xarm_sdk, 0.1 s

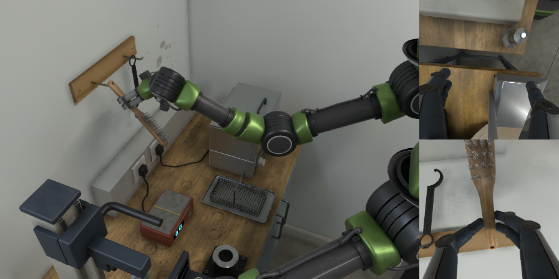R 870 -41 482, 81 6 -58, -4 100 5, 14, tips 0 -15 144, 12 16 147, -12 16 146. L 529 684 204, 0 0 -100, -100 0 0, 126, tips 0 75 145, 12 -74 147, -12 -74 147. Camera 249 742 1166, 30 -69 -66, -92 -40 0
right.set_servo_cartesian([869.8, -40.8, 482.5, 175.5, 54.1, 178.6])
right.set_gripper_position(96)
right.move_thumb(0.0, -15.5, 144.2)
right.move_index(11.5, 15.5, 146.7)
right.move_middle(-11.5, 16.2, 146.0)
left.set_servo_cartesian([529.2, 683.6, 203.9, 179.8, -0.1, -90.0])
left.set_gripper_position(850)
left.move_thumb(0.0, 75.2, 145.4)
left.move_index(11.5, -74.1, 146.5)
left.move_middle(-11.5, -74.1, 146.5)

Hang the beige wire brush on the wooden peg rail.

right.set_servo_cartesian([877.6, -41.1, 475.6, 175.0, 57.9, 178.2])
right.set_gripper_position(0)
right.move_thumb(0.0, 7.6, 133.1)
right.move_index(11.5, -8.4, 134.8)
right.move_middle(-11.5, -5.4, 136.5)
left.set_servo_cartesian([529.5, 683.6, 203.7, 179.9, 0.0, -90.0])
